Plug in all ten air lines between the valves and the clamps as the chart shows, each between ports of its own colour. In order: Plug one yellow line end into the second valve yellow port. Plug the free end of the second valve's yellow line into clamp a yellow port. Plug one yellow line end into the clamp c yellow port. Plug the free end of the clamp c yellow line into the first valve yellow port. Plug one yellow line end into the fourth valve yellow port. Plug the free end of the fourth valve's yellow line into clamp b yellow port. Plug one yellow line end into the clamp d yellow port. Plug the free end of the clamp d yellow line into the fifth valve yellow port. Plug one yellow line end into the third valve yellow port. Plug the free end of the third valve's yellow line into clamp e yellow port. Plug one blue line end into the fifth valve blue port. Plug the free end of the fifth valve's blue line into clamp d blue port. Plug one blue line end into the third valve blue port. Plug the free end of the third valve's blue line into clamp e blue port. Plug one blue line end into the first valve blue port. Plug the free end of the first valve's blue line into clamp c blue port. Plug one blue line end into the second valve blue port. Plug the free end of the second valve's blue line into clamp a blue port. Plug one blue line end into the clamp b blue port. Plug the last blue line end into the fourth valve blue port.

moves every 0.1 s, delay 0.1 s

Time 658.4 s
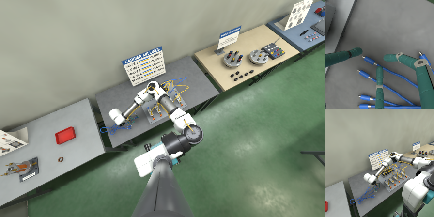C568 R425773330524596513414527457040t500453700i514508702m486508702e486667354 E472569

hold
R500492499
R499486500500500501500
R499483505498500504500
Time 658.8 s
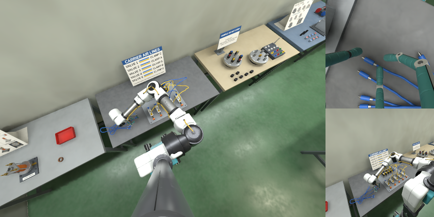C568 R425771329524596512414527457040t500453700i514508702m486508702e486666354 E472569

R498486510497500507500
R498489515495500510500
R498492518495500511500
R498494517495500511500
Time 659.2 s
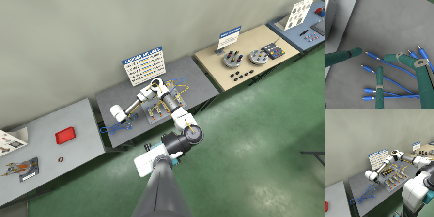C568 R425767333516598508412518456040t500453700i514508702m486508702e492664358 E472569

R498496514495500509500
R498497509497500506500
hold
hold
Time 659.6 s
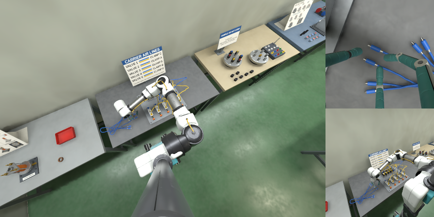C568 R423766337506600503411507456040t500453700i514508702m486508702e501664362 E472569

hold
hold
R500503497501498497500
R500507496503496494500
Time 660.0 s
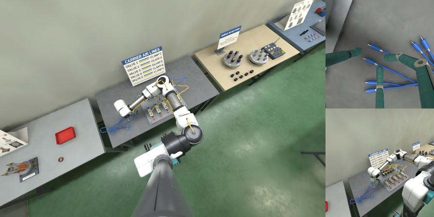C568 R423766337506600504411507455040t500453700i514508702m486508702e501664362 E472569

R500513493505494491500
R499516492506493489500
R500519493506493490500
R500519495505494492500
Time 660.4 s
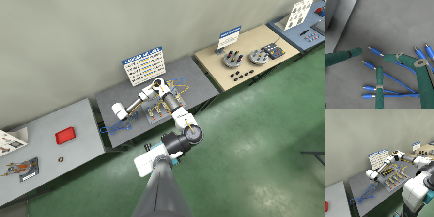C568 R424771336517598510416520449040t500453700i514508702m486508702e492666357 E472569

R501514497e485504491
Re493500496
hold
hold
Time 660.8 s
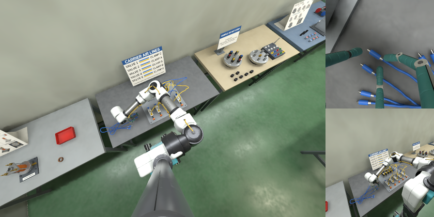C568 R424775336520597513418524447040t500453700i514508702m486508702e488667355 E472569

hold
hold
hold
hold
hold
Ri499500498m501499498
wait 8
R499505499501500498500
R498510498501501497500
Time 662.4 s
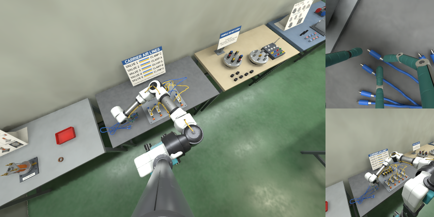C568 R424775336520597513418524447039t500453700i513508700m487507700e488667355 E472569

R498513498
R498512498
R499510499
R500509499
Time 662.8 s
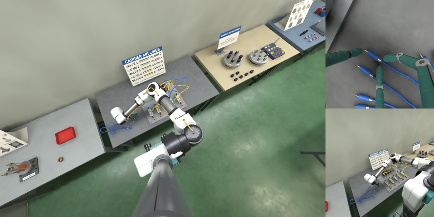C568 R424780336523596514419527448039t500453700i513508700m487507700e486670353 E472569

R500506499
hold
Rm499501500
Ri500502501m499502501
Ri500503501m498503501
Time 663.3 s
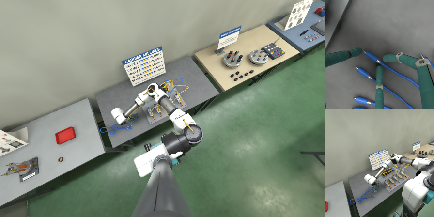C568 R424781336523596514419526448038t500453700i513507699m487507699e486671353 E472569

Ri492498500m507498500
hold
Ri495498500
Ri501501501m499501501
Ri502501501m498502501
